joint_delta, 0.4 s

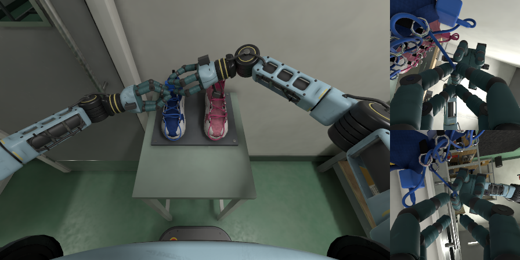R joints 72 29 -75 77 -45 50 28, 557 63 1023, -2 94 -34, -99 3 14, 12, tips 19 -14 131, 19 14 131, -19 14 131, -19 -14 131. L joints 46 57 -63 94 -9 43 -89, 535 96 1003, 26 -96 4, 31 12 94, 1, tips 19 8 130, 19 -10 131, -19 -5 132, -19 7 132. Torso joints 683. Base. Head 0 55. Camera 142 1 1372, 56 0 -83, 0 -100 0

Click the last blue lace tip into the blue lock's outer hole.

R511548498553467482484499t500500500i500500500m500500500r500500500 L580494456479407535536499t500494498i500509496m500513494r500488494 B500500500
